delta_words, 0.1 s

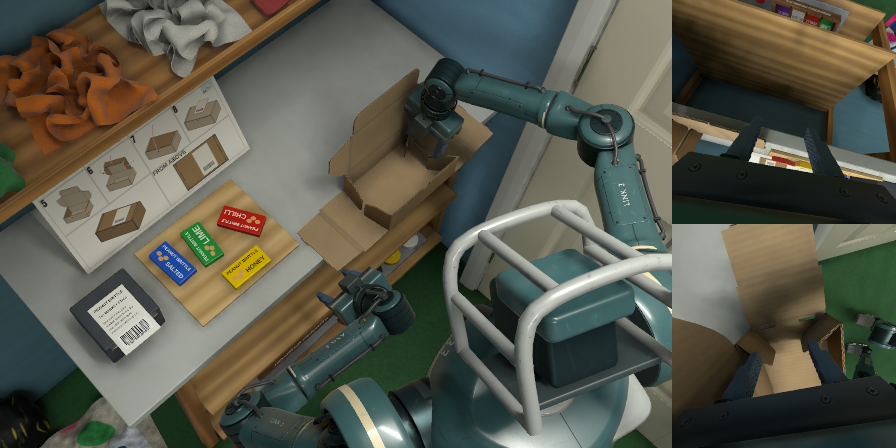R 221 1288 886, -4 100 5, 70 6 -71, 63. L 39 1369 595, -46 70 54, -71 7 -70, 58. Base. Camera 1360, 3 88 47, 100 -3 0

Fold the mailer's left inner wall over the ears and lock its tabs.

R right 3 down 11 near 1 tipaway 0 open 1 L left 11 down 7 away 13 tipnear 2 tipleft 2
